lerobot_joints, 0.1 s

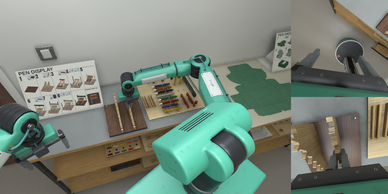R joints 94 36 -103 97 91 -79 83, 603 -161 78, 0 0 -100, -37 -93 0, 10. L joints 119 62 -90 123 -64 104 -116, 426 283 331, 0 0 -100, 0 -100 0, 110. Torso joints 604. Camera 45 201 915, 50 -44 -75, -63 -78 4
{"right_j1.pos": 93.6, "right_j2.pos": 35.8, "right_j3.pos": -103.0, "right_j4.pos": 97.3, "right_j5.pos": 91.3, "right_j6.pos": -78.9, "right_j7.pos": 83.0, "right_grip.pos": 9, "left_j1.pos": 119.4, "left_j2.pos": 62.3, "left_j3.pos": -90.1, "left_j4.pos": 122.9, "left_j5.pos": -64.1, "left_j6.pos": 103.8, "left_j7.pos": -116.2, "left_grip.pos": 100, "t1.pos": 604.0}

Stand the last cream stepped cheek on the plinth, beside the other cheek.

{"right_j1.pos": 93.6, "right_j2.pos": 35.7, "right_j3.pos": -103.0, "right_j4.pos": 97.1, "right_j5.pos": 91.3, "right_j6.pos": -79.0, "right_j7.pos": 82.9, "right_grip.pos": 18, "left_j1.pos": 119.4, "left_j2.pos": 62.3, "left_j3.pos": -90.1, "left_j4.pos": 122.9, "left_j5.pos": -64.1, "left_j6.pos": 103.8, "left_j7.pos": -116.2, "left_grip.pos": 100, "t1.pos": 604.0}
